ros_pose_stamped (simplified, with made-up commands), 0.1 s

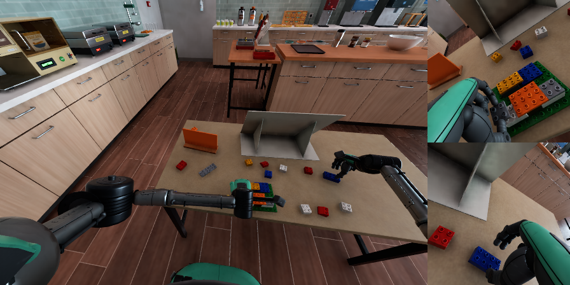R 574 -504 774, 0 0 -100, 95 -31 0, 42, tips 15 19 124, 23 75 126, 7 76 125, -10 40 66, -22 39 60. L 401 -77 768, 1 -11 -99, -100 -4 -1, 16, tips 17 -26 107, 17 -68 108, 6 -45 63, -10 -43 56, -22 -42 51. Base. Head 7 40. Camera 117 10 1350, 71 9 -70, 12 -99 -1
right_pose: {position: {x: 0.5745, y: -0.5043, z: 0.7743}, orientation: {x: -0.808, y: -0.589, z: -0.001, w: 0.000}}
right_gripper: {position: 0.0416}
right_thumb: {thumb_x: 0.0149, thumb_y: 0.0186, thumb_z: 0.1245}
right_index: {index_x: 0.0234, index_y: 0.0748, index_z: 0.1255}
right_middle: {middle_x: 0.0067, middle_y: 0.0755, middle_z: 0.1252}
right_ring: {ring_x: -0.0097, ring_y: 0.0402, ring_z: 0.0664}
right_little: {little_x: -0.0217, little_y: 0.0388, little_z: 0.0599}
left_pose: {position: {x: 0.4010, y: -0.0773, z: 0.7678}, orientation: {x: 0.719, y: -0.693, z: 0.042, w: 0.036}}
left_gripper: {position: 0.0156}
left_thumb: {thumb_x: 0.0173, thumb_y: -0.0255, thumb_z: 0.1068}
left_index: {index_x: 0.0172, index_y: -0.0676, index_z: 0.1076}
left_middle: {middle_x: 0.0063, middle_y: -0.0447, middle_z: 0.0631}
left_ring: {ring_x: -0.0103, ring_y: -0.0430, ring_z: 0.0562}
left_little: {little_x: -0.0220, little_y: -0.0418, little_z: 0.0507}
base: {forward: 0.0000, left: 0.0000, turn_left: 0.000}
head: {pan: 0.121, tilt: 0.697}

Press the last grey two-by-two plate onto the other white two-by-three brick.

right_pose: {position: {x: 0.5749, y: -0.5036, z: 0.7739}, orientation: {x: -0.808, y: -0.589, z: 0.000, w: 0.000}}
right_gripper: {position: 0.0414}
right_thumb: {thumb_x: 0.0151, thumb_y: 0.0188, thumb_z: 0.1245}
right_index: {index_x: 0.0234, index_y: 0.0748, index_z: 0.1256}
right_middle: {middle_x: 0.0068, middle_y: 0.0757, middle_z: 0.1253}
right_ring: {ring_x: -0.0098, ring_y: 0.0402, ring_z: 0.0665}
right_little: {little_x: -0.0212, little_y: 0.0395, little_z: 0.0595}
left_pose: {position: {x: 0.4014, y: -0.0768, z: 0.7679}, orientation: {x: 0.720, y: -0.692, z: 0.042, w: 0.037}}
left_gripper: {position: 0.0006}
left_thumb: {thumb_x: 0.0173, thumb_y: -0.0316, thumb_z: 0.1047}
left_index: {index_x: 0.0181, index_y: -0.0611, index_z: 0.1046}
left_middle: {middle_x: 0.0063, middle_y: -0.0447, middle_z: 0.0630}
left_ring: {ring_x: -0.0104, ring_y: -0.0432, ring_z: 0.0561}
left_little: {little_x: -0.0215, little_y: -0.0414, little_z: 0.0509}
